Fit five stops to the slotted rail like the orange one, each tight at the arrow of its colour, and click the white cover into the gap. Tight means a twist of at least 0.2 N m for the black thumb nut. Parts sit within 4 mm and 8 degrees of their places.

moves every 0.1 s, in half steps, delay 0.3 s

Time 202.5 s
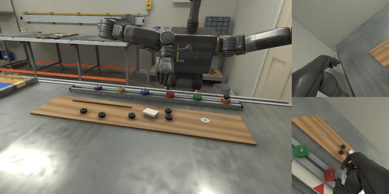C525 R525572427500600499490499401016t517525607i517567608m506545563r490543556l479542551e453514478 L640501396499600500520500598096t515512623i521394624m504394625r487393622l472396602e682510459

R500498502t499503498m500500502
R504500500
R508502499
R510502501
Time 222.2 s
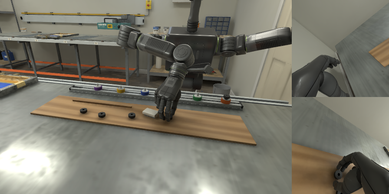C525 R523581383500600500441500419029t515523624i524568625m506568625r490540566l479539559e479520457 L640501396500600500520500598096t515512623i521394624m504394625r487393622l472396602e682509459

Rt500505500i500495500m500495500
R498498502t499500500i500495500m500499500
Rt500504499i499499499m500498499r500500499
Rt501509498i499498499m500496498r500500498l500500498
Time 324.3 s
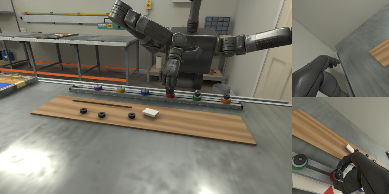C525 R530573427500600500481500402030t515524624i524570626m507570625r490541563l478539559e462498477 L640501396499600500520500598096t515512623i521394624m504394625r487393622l472396602e682510459

R496498498500422498500r500499501e468518529
R496498500500430498500
R498496500500452498500
hold
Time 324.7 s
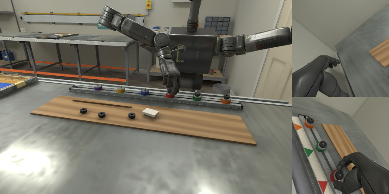C525 R530573427499600500547500412030t515524624i524570626m507570625r490541565l479539560e452502486 L640501396499600500520500598096t515512623i521394624m504394625r487393622l472396602e682510459

hold
hold
R498500502500504500500t500504500i500494500m500495500
R496500502500508500500t500505500
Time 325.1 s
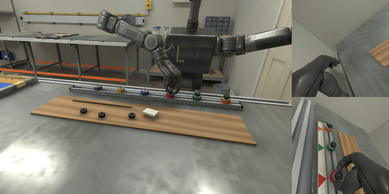C525 R530573427500600500569500428030t515524624i524570626m507570625r490540566l479539560e449505487 L640501396499600500520500598096t515512623i521394624m504394625r487393622l472396602e682510459

R496498502500510500500i500493500m500495500
R498498502500510500500t500504500i500493500m500495500
R498498502500514500500t500500499i500497500m500499500
R498498502500522500500t501506499i499497499m499498499
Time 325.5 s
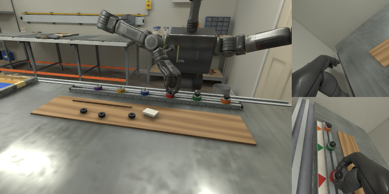C525 R529573427500600500566500425022t515528624i524564626m507566626r490540566l479539560e450504487 L640501396500600500520500598096t515512623i521394624m504394625r487393622l472396602e682510459

R498498502500542500500t501512497i499496498m499496498r500500497l500500498
R500498502500562500500t502516496i499494497m499494497l501500497
R500498500500580500500t501509497i499496498m500495498r500500497
R500498500500594500500t501508498r500500497l501501497
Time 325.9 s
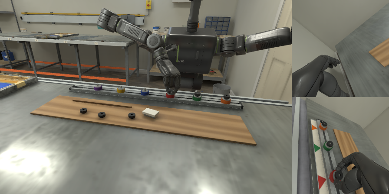C525 R529574427500600500552500415019t515529624i524562626m506564625r490540565l479539559e451502486 L640501396500600500520500598096t515512623i521394624m504394625r487393622l472396602e682510459

R500498500498602500500t502509498i499495499r500500497
R500498502498604500500t502511497m500494497r500500497l500500498
R500498502500606500500t502513496i499494498m500493497r500500497l500500498e598470442
R500498502500608500500l500500498
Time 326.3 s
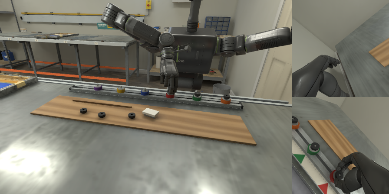C525 R529574426500600500492500400018t514529624i524561625m506564625r490540561l479540555e461497478 L640501396500600500520500598096t515512623i521394624m504394625r487393622l472396602e682510459

R500498502500608500500r500501498l500501498
R500498504502608500500l500501498
R498498504502606500500e571506464
R500498504502606498500r499501499l500501499
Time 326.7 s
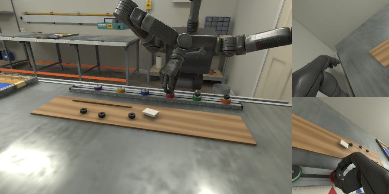C525 R529574426500600499426499432018t514530624i524561625m507564625r490540558l479540553e480493468 L640501396500600500520500598096t515512623i521394624m504394625r487393622l472396602e682510459

R500498504500608498500
R500498504502606500500
R500498504502606500500t502512497r500501499
R500498504500606498500e517524483
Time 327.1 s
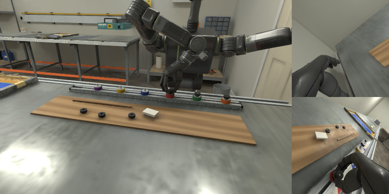C525 R529574426500600499400500501018t514530624i524562625m507565625r490541557l478541551e492495461 L640502396500600500520500598096t515512623i521394624m504394625r487393622l472396602e682510459

R500496504500588498500
R502496504500552498500
hold
R502498504500502498500
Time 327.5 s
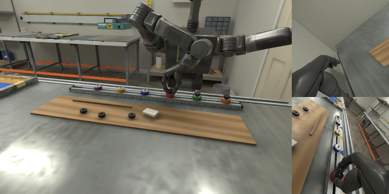C525 R529574426499600499425500566018t515530624i524562625m507565625r490542556l478541551e495500458 L640501396500600500520500598096t515512623i521394624m504394625r487393622l472396602e682509459

hold
R498498502500500500500
hold
hold
hold
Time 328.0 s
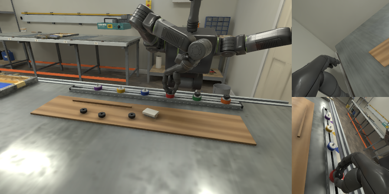C525 R529574426499600500430500572018t516530624i524562625m507565625r490542556l478541551e495501458 L640501396500600500520500598096t515512623i521394624m504394625r487393622l472396602e682510459

R498498502500500500500
hold
hold
hold
hold
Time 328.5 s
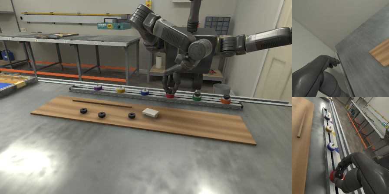C525 R529574426499600500431499572018t515530624i524562625m507564625r490542556l478541551e495501457 L640501396499600500520500598096t515512623i521394624m504394625r487393622l472396602e682510459

R500498504500496498500t500507498i499496499m499496499
R502496504500490498500t500501500i500499500m500499500
R502496504500488498500t500499500i500501500m500501500
R502498504500482498500t500499500i500502500m500502500
R500498504500452498500t500498500i500502500m500502500
R498498502500416500500t500497500i500502500m500503500
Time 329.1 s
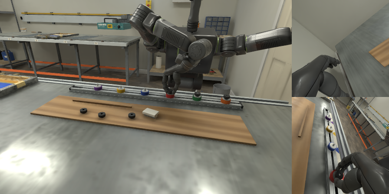C525 R529574426499600500428500569020t515529624i524563625m507565625r490542556l478541551e495500458 L640501396500600500520500598096t515512623i521394624m504394625r487393622l472396602e682510459

R498498502498396500500t500497500i500503500e491476515
R498498502498394500500
R498496502500392500500i500502500r500500501l500500501
R498498502500392500500i500502500r500500503
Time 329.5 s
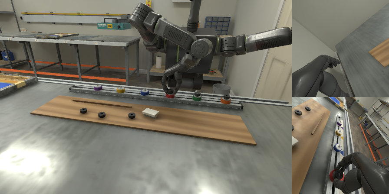C525 R529574426500600500406500534025t516526624i524566626m507568625r490542556l478541551e494497459 L640501396499600500520500598096t515512623i521394624m504394625r487393622l472396602e682510459

R498498502498392500500r500499503l501498505e444484532
R498498504498394500500r500498507l500499503
R500496504500392500500m500501500l501497504
R498498502500392500500l501498503
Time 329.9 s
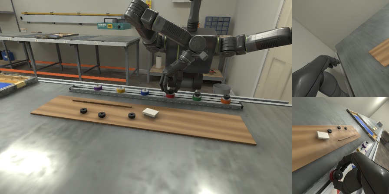C525 R529574426501600500409501459028t516525624i524568626m507569625r490542558l478541552e484494465 L640501396499600500520500598096t515512623i521394624m504394625r487393622l472396602e682509459

R498498502498392500500t500499500r500500502l501499503e404522556
R496498502500394500500r500500502
R498498502500396500500e416532559
R496498502500398498500l500500501e432524557
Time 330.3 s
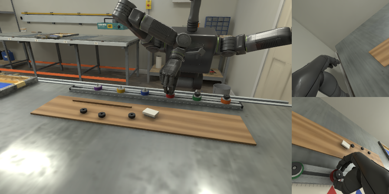C525 R529573426500600500463500407029t516525624i524569626m507570625r490540564l479538557e466496475 L640502396499600500520500598096t515512623i521394624m504394625r487393622l472396602e682510459

R496498502500408498500
R498496500498422498500
R498498498500430498500l500501501
R498498498500452498500e486520505
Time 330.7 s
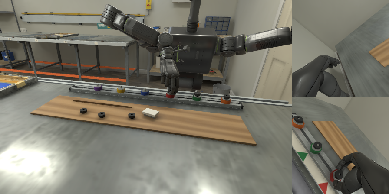C525 R529574427499600500534501406030t515524624i524569626m507570625r490540566l479538559e453501485 L640501396499600500520500598096t515512623i521394624m504394625r487393622l472396602e682510459

hold
hold
hold
R500498502500504500500t500503500i500495500m500495500
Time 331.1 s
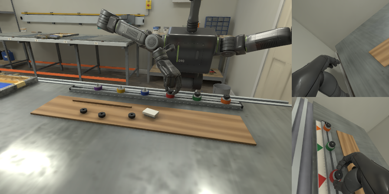C525 R529574426500600500569500427030t515524624i524569626m507570625r490540566l479539560e450504487 L640502396500600500520500598096t515512623i521394624m504394625r487393622l472396602e682510459

R500498502500506500500t500504500i500494500
R500498502500508500500m500495500
R500498502500510500500t499503500i500494500m500495500
R500498502500510500500t500499500i500494500m500495500
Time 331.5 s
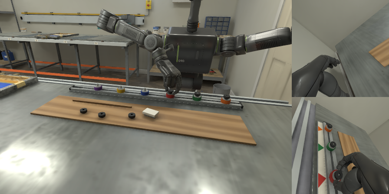C525 R529573426500600500568500426027t515525624i524567626m507568625r490540566l479539560e450504487 L640501396499600500520500598096t515512623i521394624m504394625r487393622l472396602e682510459

R498498504500510500500i499494500m500499500
Rt501510498i499496498m499496498r500500499l500500499
R498500502t502522494i498492497m499492496r500500497l500500497
Rt502525492i498489495m499488495l501500497
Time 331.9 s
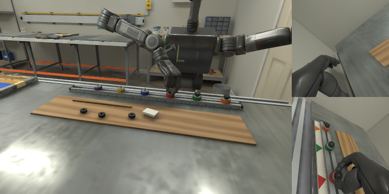C525 R530573426500600500563500422021t515526624i524561626m507563626r490540566l479539560e450503487 L640501396499600500520500598096t515512623i521394624m504394625r487393622l472396602e682510459

Rt501518494i498491496m500491496r500500497
Rt501519494i498489496m500489496r500500497l501501498
R498498502500510500500l501500498
R500498502500524500500t501520494r500500497l500500498
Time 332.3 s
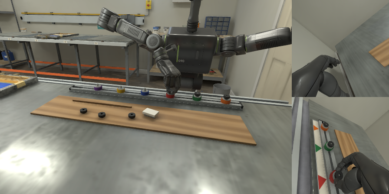C525 R529573427500600500561500421017t515529624i524560625m506563625r490540563l479539557e451503487 L640501396500600500520500598096t515512623i521394624m504394625r487393622l472396602e682510459

R500498502500534500500t501521493i498489496m499488495r500500497l500500498e517478493
R500498502500538500500t502522493l500500498
R500498502500554500500r500501497l500501498e522496476
R500498502500578500500t503523492l500501498
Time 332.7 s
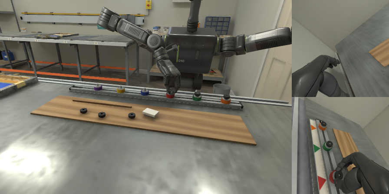C525 R529574427500600500553500415017t514529624i524559625m507563625r490540560l479540555e452500486 L640501396500600500520500598096t515512623i521394624m504394625r487393622l472396602e682510459

R500498502500596500500t504526491i497488496m499486494
R502498502500606500500t504527490i497487495m499485493r500501499l500501499
R502498502500612500500l500501499
R500498502500612502500r499502499
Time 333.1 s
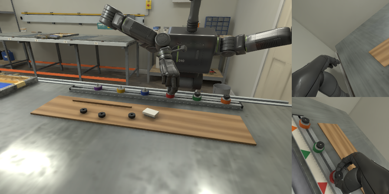C525 R529574426500600500511500401017t514529624i524559625m506563625r490541557l478541552e459498480 L640501396500600500520500598096t515512623i521394624m504394625r487393622l472396602e682510459

R500498502500614502500e602484446
R500498502500614500500
R500498504500606500500
R500498504502590500500
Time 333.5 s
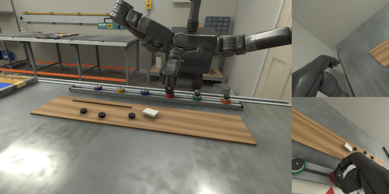C525 R529573426500600500438500421017t514529624i524559625m506563625r490542556l478542551e478494468 L640502396500600500520500598096t515512623i521394624m504394625r487393622l472396602e682510459

R500498504502574500500e549504480
R500498504502568500500
R502498504500566498500
R502498504500566498500e521514486
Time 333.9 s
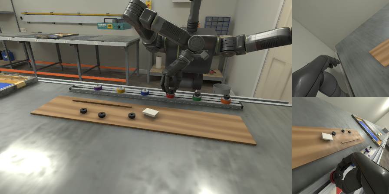C525 R529574426500600499402500479016t513530624i524559625m506563625r490542556l478542551e490495462 L640502396500600500520500598096t515512623i521394624m504394625r487393622l472396602e682510459

R502498504502566498500
R502498504502566498500t508526490m499483492
R502498506502566498500
R502498506500566498500e505514492
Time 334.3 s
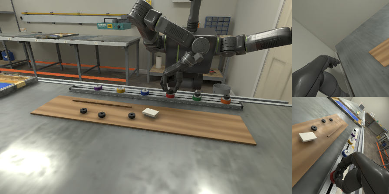C525 R529574426499600499403500525016t512530624i524559625m506564626r490542556l478542551e495497459 L640501396500600500520500598096t515512623i521394624m504394625r487393622l472396602e682510459

R502498504500556498500
R502498504500532498500
R502498504502512496500
hold
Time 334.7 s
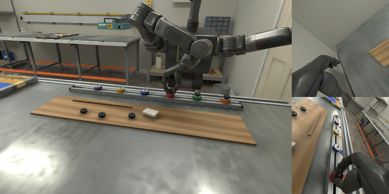C525 R529574426499600499424500564016t513530624i524559625m506564625r490542556l478542551e496499458 L640501396500600500520500598096t515512623i521394624m504394625r487393622l472396602e682509459

hold
R498498502500500500500t509526490
hold
hold
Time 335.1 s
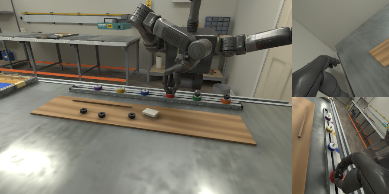C525 R529574426499600500430500571016t513530624i524559625m506564625r490542556l478542551e495500458 L640501396500600500520500598096t515512623i521394624m504394625r487393622l472396602e682510459

hold
R502498504500498498500t507519494i498491497m499488495
R504498504500494498500t502506499i499497499m500496499
R504498504500492498500t500499500i500501500m500501500
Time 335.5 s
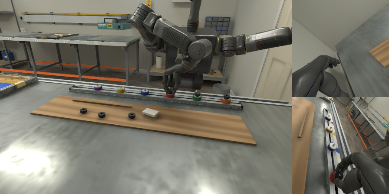C525 R529574426499600500429499571016t513530624i524559625m506564625r490542556l478542551e495500458 L640501396499600500520500598096t515512623i521394624m504394625r487393622l472396602e682509459

R502498504500490498500t500499500i500501500m500501500
R502498504500490498500t500498500i500501500m500502500
R502498504500484498500t500498500i499502500m500502500
R500498502500452500500t500495500i500507500m500505500r500499502l500499501
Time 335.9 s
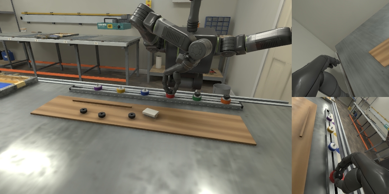C525 R529573426499600500426500568020t513528624i525561626m506565626r490542556l478542551e495500458 L640501396500600500520500598096t515512623i521394624m504394625r487393622l472396602e682509459

R500498502500416500500t501496500i499508499m500504499r500499504l501498503
R498498504500396500500m500502499l501497504e487478515
R498498504500392500500i499502500r500499506l501499505
R498498502500392500500t501500500
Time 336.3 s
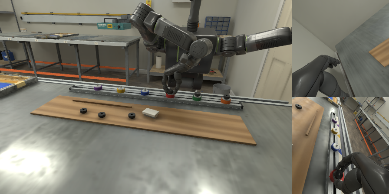C525 R529574426500600500412500548027t513525624i525566626m506569626r490542557l478541552e495498459 L640502396499600500520500598096t515512623i521394624m504394625r487393622l472396602e682509459

R498498502500392500500r500499505l500499503e454478530
R498498502500392500500i500499500r500500502l500500502
R498496504498392500500r500500502l500500502
R500498504498392500500
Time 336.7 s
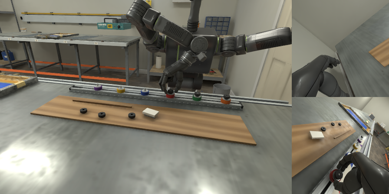C525 R529574426500600500404500474031t514523624i524570625m506570625r490540563l479540557e487493464 L640501396499600500520500598096t515512623i521394624m504394625r487393622l472396602e682509459

R498498502500394500500e409514549
R498498502500392500500
R498496502500398500500
R496498502498434498500e445522538
